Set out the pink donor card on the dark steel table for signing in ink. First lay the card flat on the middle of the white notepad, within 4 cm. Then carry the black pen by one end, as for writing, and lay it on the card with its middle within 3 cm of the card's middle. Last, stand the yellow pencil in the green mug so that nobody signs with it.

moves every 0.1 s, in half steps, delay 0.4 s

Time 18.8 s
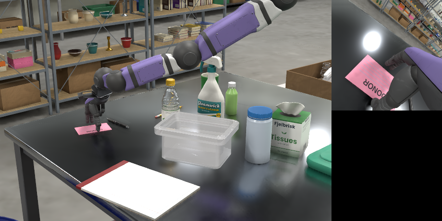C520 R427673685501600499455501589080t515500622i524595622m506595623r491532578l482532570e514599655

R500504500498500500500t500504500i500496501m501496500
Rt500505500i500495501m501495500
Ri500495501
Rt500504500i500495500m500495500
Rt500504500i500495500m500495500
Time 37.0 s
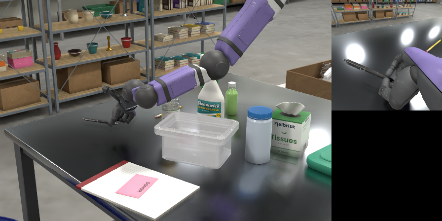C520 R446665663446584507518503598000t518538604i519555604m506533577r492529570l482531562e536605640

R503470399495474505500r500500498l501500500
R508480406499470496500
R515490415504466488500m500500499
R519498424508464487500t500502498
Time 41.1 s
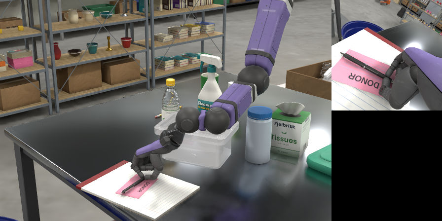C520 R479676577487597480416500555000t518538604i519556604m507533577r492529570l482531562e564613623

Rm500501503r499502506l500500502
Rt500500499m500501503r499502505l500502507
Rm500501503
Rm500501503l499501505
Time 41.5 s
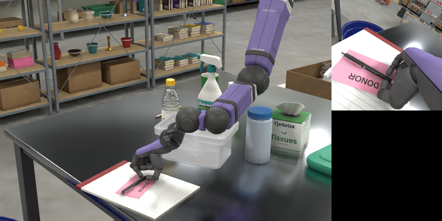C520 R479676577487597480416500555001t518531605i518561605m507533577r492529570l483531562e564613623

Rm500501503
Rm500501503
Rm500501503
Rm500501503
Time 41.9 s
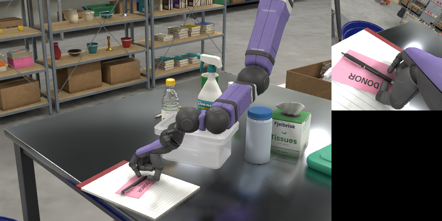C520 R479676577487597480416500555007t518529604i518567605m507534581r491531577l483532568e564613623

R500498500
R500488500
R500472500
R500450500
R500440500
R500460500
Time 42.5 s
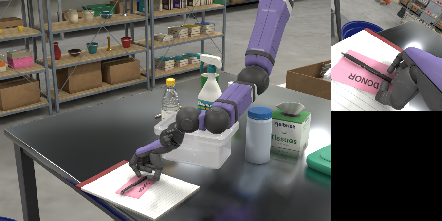C520 R479675577487597480416500555008t518529604i518567605m507536586r491532578l482532570e564613623

R500488500
hold
R500500500
R497498504500502500500
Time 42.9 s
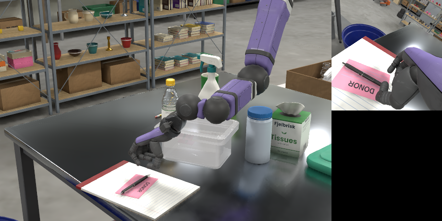C520 R479665577486597479416500555008t518529604i518567605m507536586r491532578l482532570e564612622

R482496513496508501500
R464492527490518501500
R449490543486526500500
R440486552482530501500
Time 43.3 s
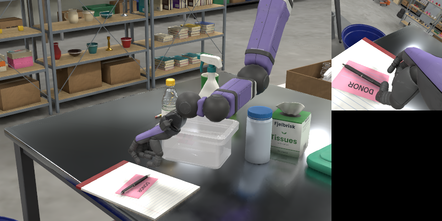C520 R479664577487597480416500555008t518529604i518567605m507536586r491532578l482532570e564612621

R435484559481532503500
R434482561481532503500
R432478565481532503500
R431476571481532503500
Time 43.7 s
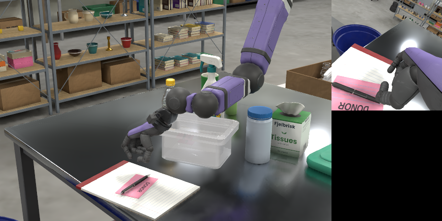C520 R471663584483595474425505566008t518529604i518567605m507536586r491532578l482532570e560611622

R431474573481532503500
R432474575483530504500
R432470577483528504500
R432466577485526504500
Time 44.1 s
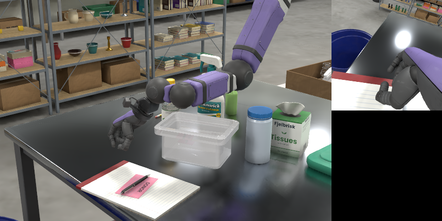C520 R456658597473590466443514581008t518529604i518567605m507536586r491532578l482532570e552609626

R434464577487522504500
R436460575488518502500
R438456576490514502500
R437452574492512503500
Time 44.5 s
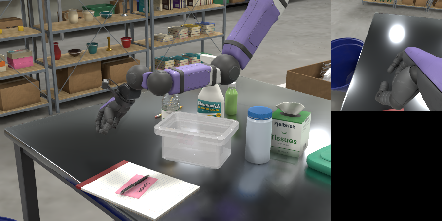C520 R441652613463585462461524589008t518529604i518567605m507536586r491532578l482532570e543606631

R439448570494506501500
R442444566496502501500
R449446555498498502500
R462456541500494502500
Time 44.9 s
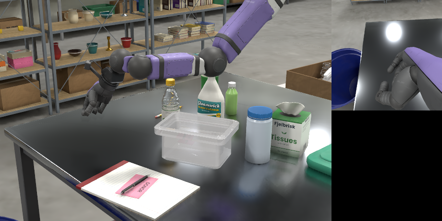C520 R427643629456580459472531591008t518529604i518567605m507536586r491532578l482532570e533601637

R478474523
R493492507
hold
R500500500500500500500
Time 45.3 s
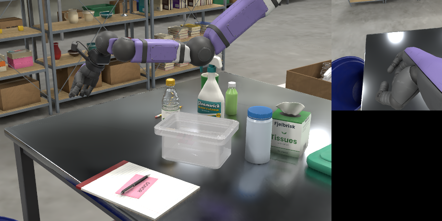C520 R416633641455579458473533590008t518529604i518567605m507536586r491532578l482532570e523594644

hold
B500495500
B500485500
B499474501
B499464501
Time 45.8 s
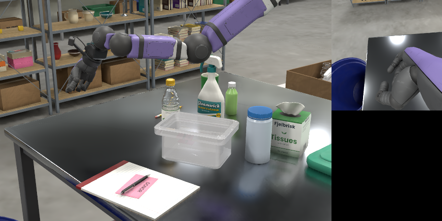C520 R413629644456579457471533590008t518529604i518567605m507536586r491532578l482532570e521592645

B500455501
B499447501
B498441501
B499437501
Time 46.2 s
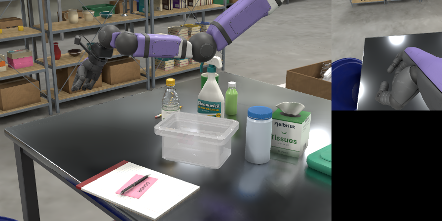C520 R419629648456579457471533590008t518529604i518567605m507536586r491532578l482532570e526592649

B499434501
B498432502
B498432502
B499435502
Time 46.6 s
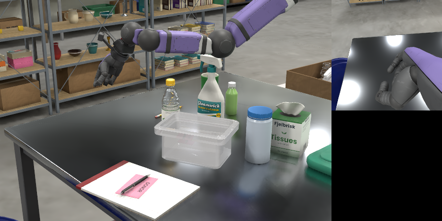C520 R437629663456579457471533590008t518529604i518567605m507536586r491532578l482532570e542592663

B499439501
B498444501
B498451501
B499459501
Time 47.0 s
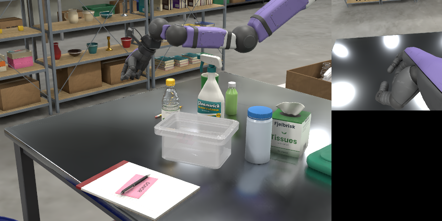C520 R460629681456579456471533590008t518529604i518567605m507536586r491532578l482532570e565592681

B499469501
B499479500
B500489500
hold
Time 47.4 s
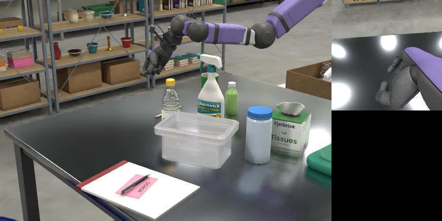C520 R478630695457579456470533589008t518529604i518567605m507536586r491532578l482532570e584592696

hold
hold
hold
R499500504
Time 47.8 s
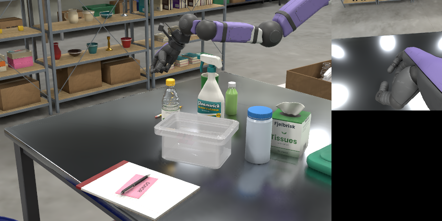C520 R484629700457579456470533589008t518529604i518567605m507536586r491532578l482532570e592592703

R493498529498498502500
R486496559493496505500
R492492586494492511500
R505488594498488514500
R524512589513478510500
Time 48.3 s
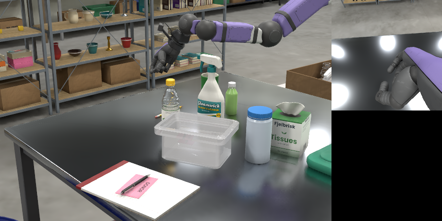C520 R483629700457579456470533589008t518529604i518567605m507536586r491532578l482532570e591592703

R537542575526470504500
R544566556535466500500
R541574545537464494500
R541580535536464490500
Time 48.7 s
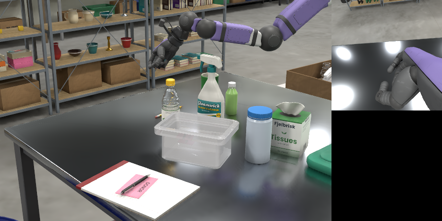C520 R482628716454574451463534587008t518529604i518567605m507536586r491532578l482532570e596599715

R539584533536466488500
R542586529537466486500
R542582529535468485500
R538572526529472486500
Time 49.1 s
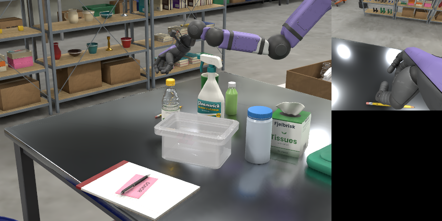C520 R491640729466585460442515580008t518529604i518567605m507536586r491532578l482532570e606609723

R531558519522476487500
R516532511513486492500
hold
hold
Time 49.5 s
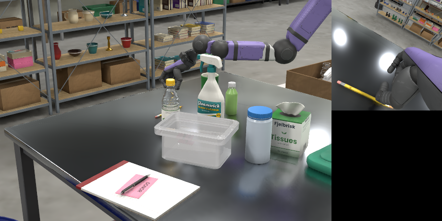C520 R500658737484596478424502565008t518529604i518567605m507536586r491532578l482532570e613614724

R500498500
R502502498
R507512495500502500500
R511524492
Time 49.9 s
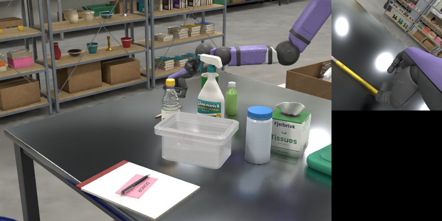C520 R505667740492599487417500556008t518529604i518567605m507536586r491532578l482532570e615616725

R514534490500502500500
R513542492500502500500
R509540493
R502534498
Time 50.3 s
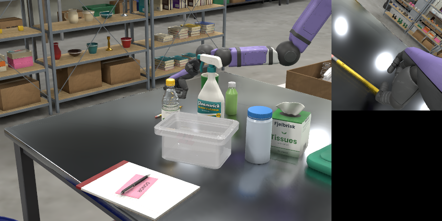C520 R506668739491599487418500557008t518529604i518567605m507536586r491532578l482532570e616616725

R498524500
R500516502
hold
hold
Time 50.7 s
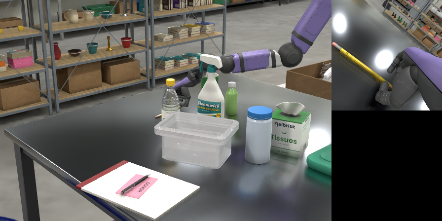C520 R508676738491599487418500558008t518529604i518567605m507536586r491532578l482532570e618617724

hold
R500504498
R500506498i500500501
Ri500500501
R502506498500500500500
hold
Rt499500501
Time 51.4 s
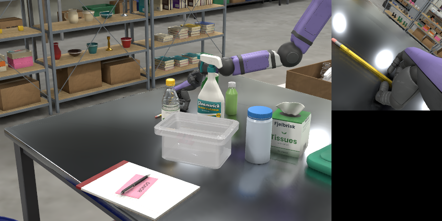C520 R508679738491599487418500558008t518529603i518566604m507536586r491532578l482532570e618617724

Rt499504501i500497501
R502504498i501496500
Rt500504500i501496499
R502504500t500503500i500495499
Ri500496499
Rt500502501i500496500
Rt500502501i501496500
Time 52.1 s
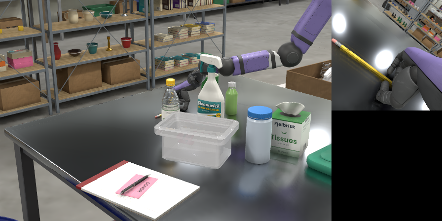C520 R508679738491599487418500558005t517530604i518565605m507536586r491532578l482532570e618617724

Rt500503501i501496499
Rt500503501i501495499
Rt500504501i500496499
Rt500502500i500500499
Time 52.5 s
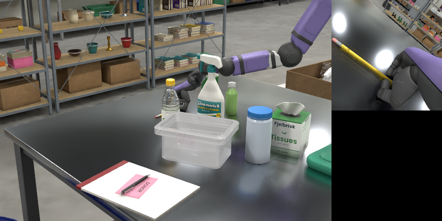C520 R508679738491599487418500558000t517534603i519559604m507536586r491532578l482532570e618617724

Rt500501498i500498498m500500499r500499499l501500500
Rt501502498i501496498m500498496r500499496l501500497
Rt500502499i501496498l502499496
Rt500503499i501496498m500498496r501499496l502499496
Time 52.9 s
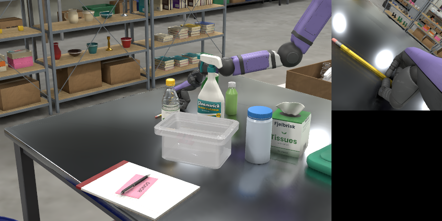C520 R508679738491599487418500558000t518537604i520554603m507536586r491532578l482532570e618617724

R500496500m500498496r500499496l501500496
R500490500m500498496r500499496l501499496
R500482500m500499496r500499496l501500497
R500476500m500499496r500499496l501500497
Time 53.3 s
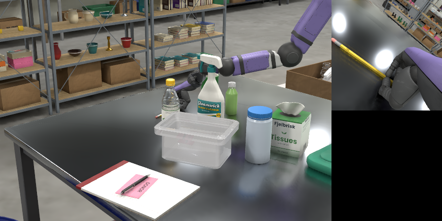C520 R508679738491599487418500558000t518538603i520553602m507535583r491531576l482531567e618617724

R500466500r500499496
R500462500t500501499i500498499m500500498l500501500
R500474500m500501500r500501498l500500502
Rm500501501r500501500l500500503
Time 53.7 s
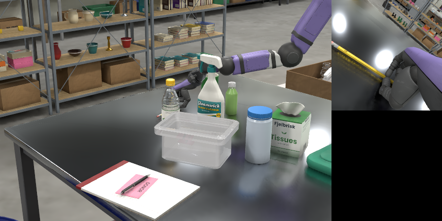C520 R508677738491599487418500558000t518539603i520553602m507533579r492530571l483530562e618617724

Rm500501502l500500503
hold
R499498504502498500500
R498486522510490504500
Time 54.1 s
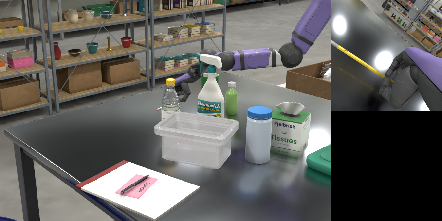C520 R508671738491599487418500558000t518539603i520553603m507532576r492529569l483531560e619617724

R501472547519478507500
R504456565529470509500
R508444576537464510500
R510434579543464511500
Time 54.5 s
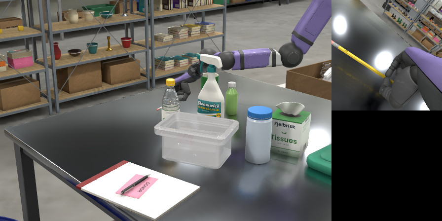C520 R508670738491599488417499556000t518539604i520553603m507533578r492530570l483531562e618617724

R516432578543466511500t500502499
R519424572545468511500m500500499
R523418569547470510500t500503498i501496498r500500497l501500500
R529414561545472507500t500504498m500500497r500500496l501500499
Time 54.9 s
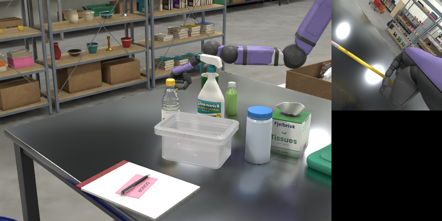C520 R509660754484598509407483534000t518539604i520553603m507533578r492530570l483531562e623620728

R531410558545476507500l501500498
R535408548543480507500m500499497r500500496
R538404541542482505500
R545404536540484500500
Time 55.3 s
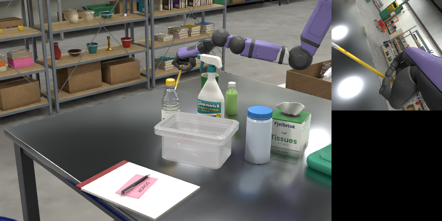C520 R512643770472589535405469503000t518539604i520553603m507533577r492530569l483531562e630622732

R549412536541486498500
R555450549542490491500
R556492566545492483500
R548524565541492482500
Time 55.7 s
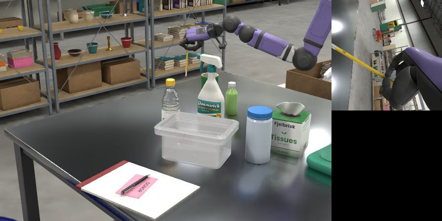C520 R520621781462573557408469478000t518539604i520553603m507533574r492530567l483531559e636624734

R536534554534492487500t501503498i500497498m500500501
R520524529519496493500i500498499m500501502r499500500l500500503
R507508509507498497500m500501503r499500501
Rm500501503r499500502l501500504
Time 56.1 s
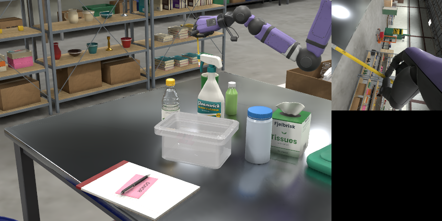C520 R531613793462555574408486463000t518539604i520553603m507532573r492530567l483531559e640625736

Rt500503498r500500501
hold
hold
R503520496500500498500
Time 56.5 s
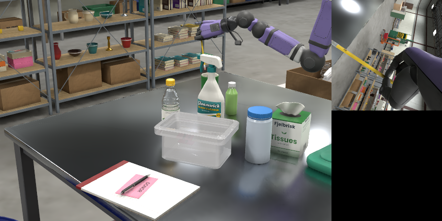C520 R535617798461547579409496458000t518539604i520553603m507533576r492530568l482531561e645626736

R506542491503498496500
R508562485503498494500
R508570485503496494500
R511574484501496494500
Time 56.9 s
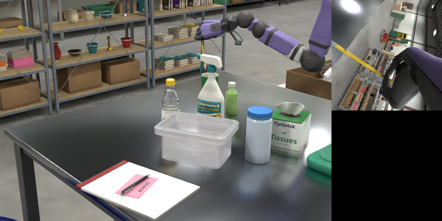C520 R535617798462547579409496459000t518539604i520553603m507534577r492530570l483530562e645626736

R510572485501496494500
R506558487
R505544493
R503530494
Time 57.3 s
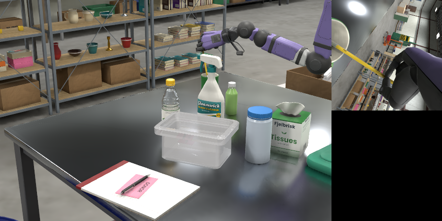C520 R537630796462547579410500457000t518539604i520553603m507534577r492530570l483530562e649627732

R503522496
R500510498
hold
hold
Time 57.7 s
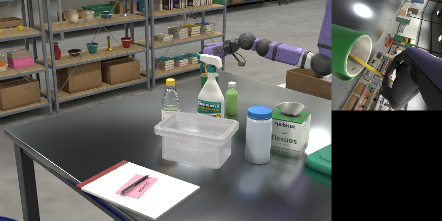C520 R539642793462548579411502455000t518539604i520553603m507534577r492530570l483530562e654628730

hold
R500500500t500502499i500498499m500500501r500500499l500501501
Rt500501500i500499500r500500499l500500501
Rt500499500i500501500m500500499r500500499l501500500
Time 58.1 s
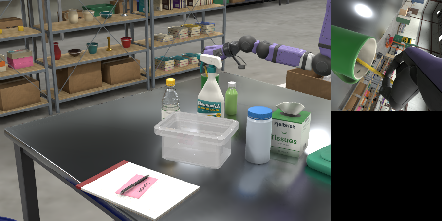C520 R539644793462548579411502455000t518539604i520553603m507534577r492530570l483530562e655628729

Rt500497501i500502500m500500499r499500500l501500500
Rt500496501i500503501r499500500
R500498500t500495501i499505501m500500501r500500501l500500501
Rt499490500i498514502m500501505r500501503l500500503
Rt498483502i497520501m500502507r500500504l500501506
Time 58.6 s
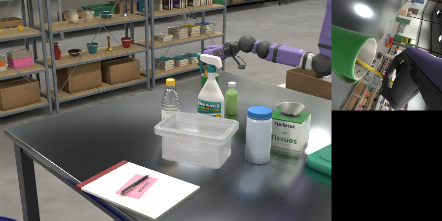C520 R539644793462548579411502455000t518538604i520554604m507534578r492530570l483530562e655628729

Rt497483508i496524509m499502507r500500504
Rt498485507r500501503l500502505
Rm500501503r500501502l500501502
Rr500501502l500501502
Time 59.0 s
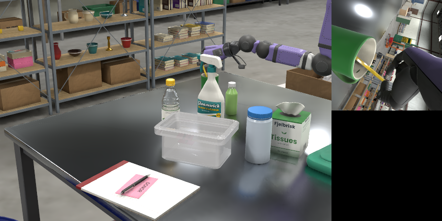C520 R539644793462548579411502455006t517529605i519565605m507534580r492530572l482530564e655628729

Rl500501502
hold
hold
hold
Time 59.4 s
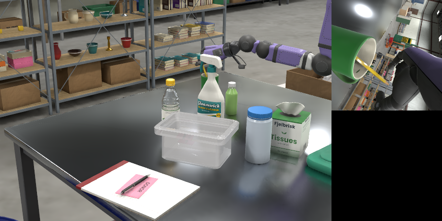C520 R539644793462548579411502455035t515511612i515585614m506536586r492531577l482532569e655628729

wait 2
R500498500
R499486504
R497468506
R497452508
R497442506
R503432496
R507428485
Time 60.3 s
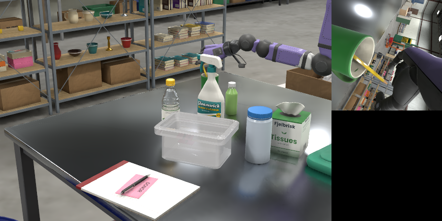C520 R539643793462548579411502455035t515511613i515585614m507536586r492531578l482533570e654628729

R512428476
R512428474
R512438474
R509450479
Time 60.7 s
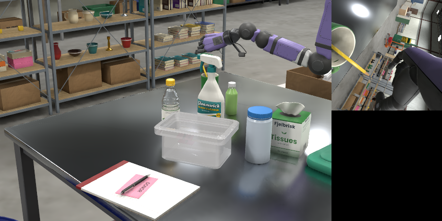C520 R539628793462548579411502455035t515511613i515585614m507536586r492531578l482533570e651628731

R506472489
hold
R500500500
hold
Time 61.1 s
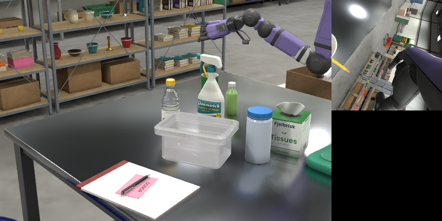C520 R541614788461548579411502455035t515511613i515585614m507536586r492531578l482533570e650627731

hold
hold
hold
hold
